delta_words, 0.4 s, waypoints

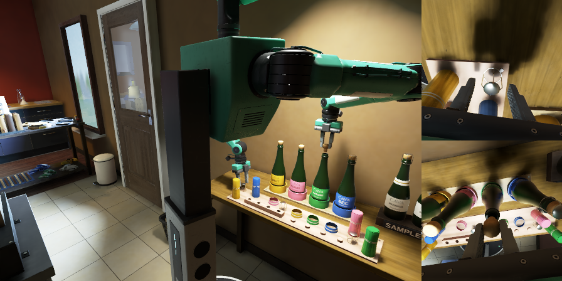R 550 371 1080, 0 100 1, 75 1 -67, 26. L 175 652 1249, 10 99 -13, 78 1 63, 54. Base. Camera 700, -1 30 96, 100 2 0

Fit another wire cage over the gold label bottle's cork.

R right 1 down 13 tipaway 0 close 10 L right 1 down 22 tipaway 0 close 20 B500500500
